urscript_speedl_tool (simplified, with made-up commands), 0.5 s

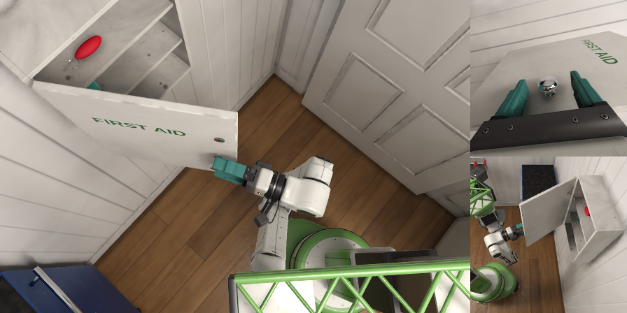R -38 873 196, -94 0 33, 0 -100 0, 74. Camera 2309, 0 97 25, 100 0 0

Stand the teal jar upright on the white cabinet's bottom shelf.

speedl(in_tool([-0.088, 0.006, -0.125, -0.03, 0.17, 0.01]), a=5)
rq_move(56)
